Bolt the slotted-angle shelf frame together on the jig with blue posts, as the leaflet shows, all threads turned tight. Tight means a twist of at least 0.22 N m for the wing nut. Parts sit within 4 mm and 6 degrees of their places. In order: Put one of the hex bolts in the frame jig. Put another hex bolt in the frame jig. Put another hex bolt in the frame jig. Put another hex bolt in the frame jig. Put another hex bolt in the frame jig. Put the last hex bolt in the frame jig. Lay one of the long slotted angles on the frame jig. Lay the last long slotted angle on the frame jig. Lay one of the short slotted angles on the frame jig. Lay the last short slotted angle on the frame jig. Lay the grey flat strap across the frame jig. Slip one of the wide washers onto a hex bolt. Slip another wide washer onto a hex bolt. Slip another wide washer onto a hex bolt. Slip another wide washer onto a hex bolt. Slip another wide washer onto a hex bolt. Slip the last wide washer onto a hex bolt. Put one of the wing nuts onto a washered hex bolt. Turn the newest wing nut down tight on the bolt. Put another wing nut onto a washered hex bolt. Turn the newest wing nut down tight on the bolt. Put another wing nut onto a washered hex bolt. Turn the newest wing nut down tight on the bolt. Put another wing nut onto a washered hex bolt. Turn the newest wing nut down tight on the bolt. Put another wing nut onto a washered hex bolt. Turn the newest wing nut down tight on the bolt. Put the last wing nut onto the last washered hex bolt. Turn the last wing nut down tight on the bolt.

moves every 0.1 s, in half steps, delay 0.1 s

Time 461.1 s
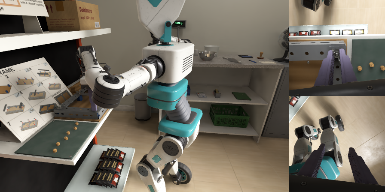C524 R532584575515596475586500551056e588546615 L439596430500600500488500401015e473547365

L500500500500604500533
L500500500501576503500
L500500500502534501500
L500500500500472500500
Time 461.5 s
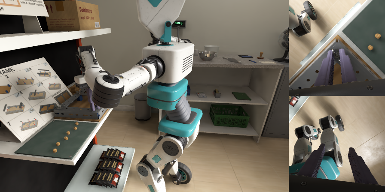C524 R532584574515596475586500551056e588546615 L439596430500600500426500433015e473546365

L500500500498420499500e494506499
L500500500500396500500
L500500500500392500500
L500502500500392500500
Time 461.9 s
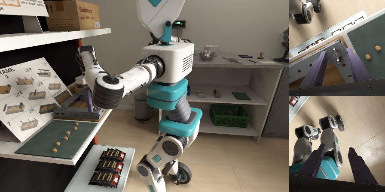C524 R532584574515596475586500551056e588545615 L439596430500600500463500407048e473547365

L499500502500392500500
L500500500500392500500
L500500500500392500500
L500500500500392500500e497504501
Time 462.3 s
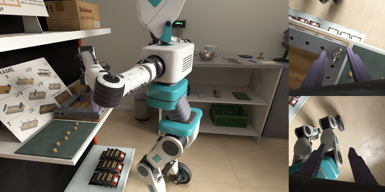C524 R532584574515596475586500551056e588545615 L439596430500600500542500409048e473546365

L500500500500392500500
L500500500500392500500
L500500500501392498500
L500500500501392498500
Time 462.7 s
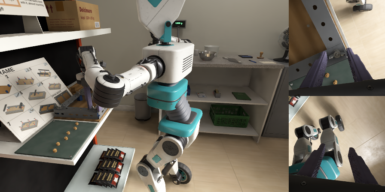C524 R532584574515596475586500551056e588546615 L439596430499600500595500468048e473546365

L500500500500392500500
L500500500500392500500
L500500500500390500500e497504501
L500500500501390498500
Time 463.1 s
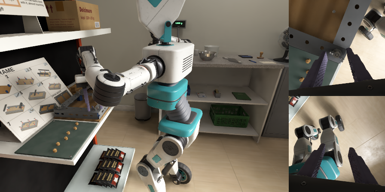C524 R532584574515596475586500551056e588546615 L439596430500600500588500547048e474545365

L500500500501392498500
L501500498498392499500
L500500500498392499500
L500500500500392500500
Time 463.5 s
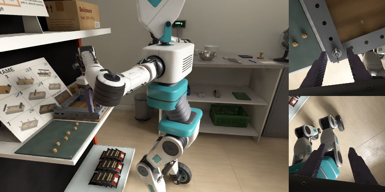C524 R532584574515596475586500551056e588546615 L439596430500600500525500597048e474545365

L500500500502392501500
L500500500500392500500e501500498
L500500500500392500500
L499500502500392500500
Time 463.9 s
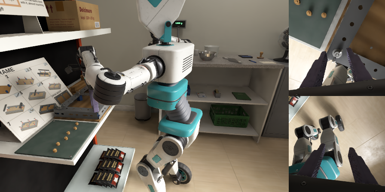C524 R532584574515596475586500551056e588545615 L439596430500600500447500585048e474544365

L500500500500392500500e501500498
L500500500500392500500
L500500500500398500460
L500500500500426500460
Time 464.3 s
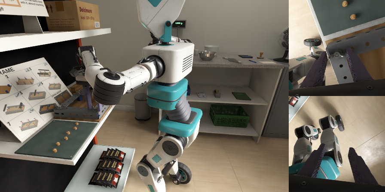C524 R532584574515596475586500551056e588545615 L439596430500600499402500520048e474544365

L500500500502458501460
L500500500502482501500
L500500500500496500460
hold
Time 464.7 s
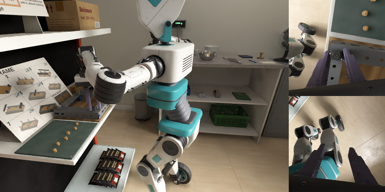C524 R532584574515596475586500551056e588545615 L439596430500600500402500482020e475543365

L500500500
L500500500500500500500
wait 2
L500500500500544500500
L500500500500586500500e498508499
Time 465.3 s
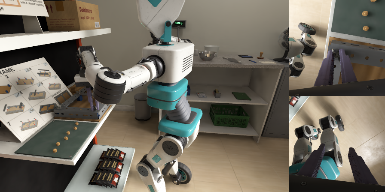C524 R532584574515596475586500551056e588545615 L439596430500600500402500482015e474543365

L500500500500602500500
L500500500500602500500
L500500500500604500500
L500500500500604500500
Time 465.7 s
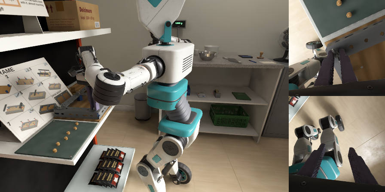C524 R532584574515596475586500551056e588546615 L439596430500600500413500550015e474544365

L500500500500604500500
L500500500500604500500
L500500500500602500500e496510500
L500500500500602500500
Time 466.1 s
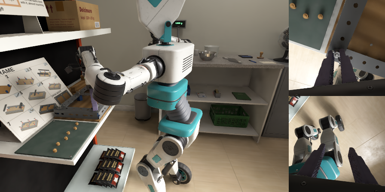C524 R532584574515596475586500551056e588546615 L439596430500600500474500596015e474544365

L500500500500604500500
L500500500500604500500
L501500498500604500500
L501500498500604500500
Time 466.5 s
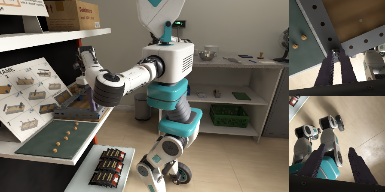C524 R532584574515596475586500551056e588545615 L439596430500600500549500587015e473545365

L501500498500604500500
L501500498500604500500
L501500498500604500500
L501500498500604500500e498508499
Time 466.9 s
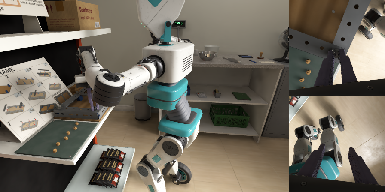C524 R532584575515596475586500551056e588545615 L439596430500600500596500528015e474545365

L501500498500604500500
L500500500500600500500
L498500499500574500500
L498500499500544500500
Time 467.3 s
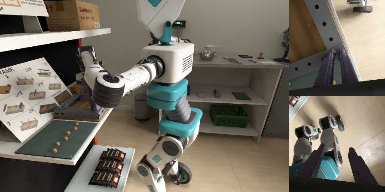C524 R532584575515596475586500551056e588546615 L439596430500600500589500455015e473546365

L498500499499522502500
hold
hold
L500500500500504500531
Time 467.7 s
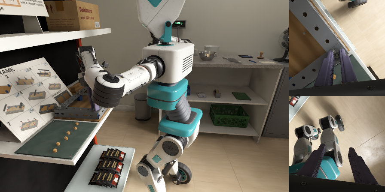C524 R532584575515596475586500551056e588546615 L439596430500600500579500439015e473546365

hold
hold
hold
hold
hold
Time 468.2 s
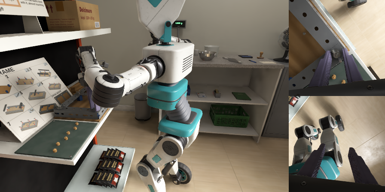C524 R532584574515596475586500551056e588546615 L439596430500600500579499438038e473546365

L500496500
L500478500
L502460496
L510468485503500499500
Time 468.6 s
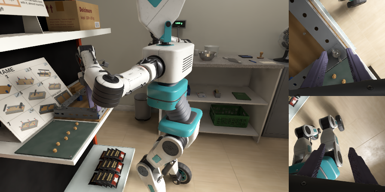C524 R532584574515596475586500551056e588546615 L439594430500600500578500438046e472546366

L519486469504500497525
L534492445507500495500
L546488425511500492500e626482471
L550486416511500492500e646462480
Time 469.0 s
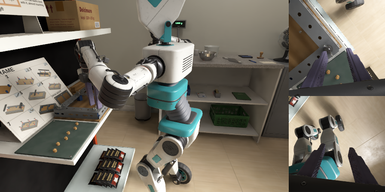C524 R532584575515596475586500551056e588546615 L443589423502600503578500438046e482546362

L553486415509500491500e641448498
L551486414509500491500e624462510
L551484414511500492500e598490515
L551486414511500492500
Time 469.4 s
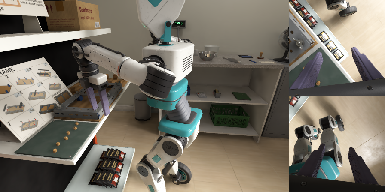C524 R532584575515596475586500551056e588546615 L455586404509599511578500438071e512537361

L550488417509500491500
L540490437506500492500
L527492458503500495500
L512496479
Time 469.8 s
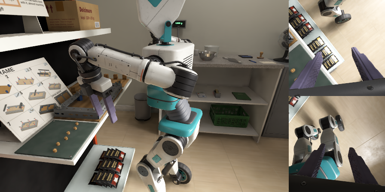C524 R532584574515596475586500551056e588545615 L465583388514597519579501438071e526539364

L504500493
hold
hold
hold
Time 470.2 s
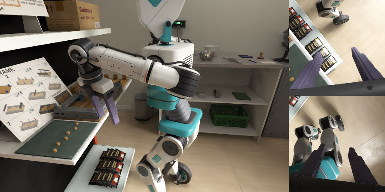C524 R532584574515596475586500550056e588545615 L467583385515597519579500438071e528539364

hold
hold
hold
hold
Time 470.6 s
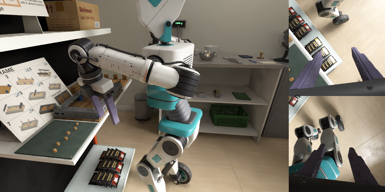C524 R532584574515596475586500551056e588545615 L467583385515597519579500438071e528539364

hold
hold
hold
hold
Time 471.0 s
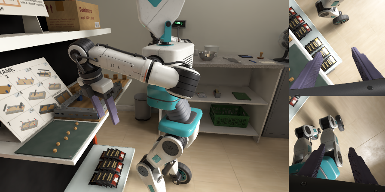C524 R532584574515596475586500551056e588545615 L467583385515597519579500438071e528539364

done
